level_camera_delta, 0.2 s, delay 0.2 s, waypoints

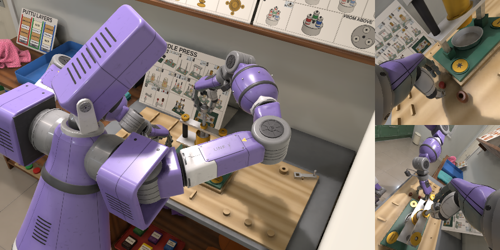R 62 799 1020, 0 100 0, -84 0 54, 23, tips 15 27 125, 24 65 126, 6 66 126, -10 40 66. L -97 1050 1071, 0 100 0, -74 0 -67, 45, tips 15 -17 124, 24 -76 125, 6 -77 125, -10 -40 66. Base. Camera 1100, 0 65 76, 100 -1 0

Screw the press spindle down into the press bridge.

R500501500500547500484t501512497i499495499m500495498r500500497 L500500500500502500501t501501500i500500500r500500500 B500500500
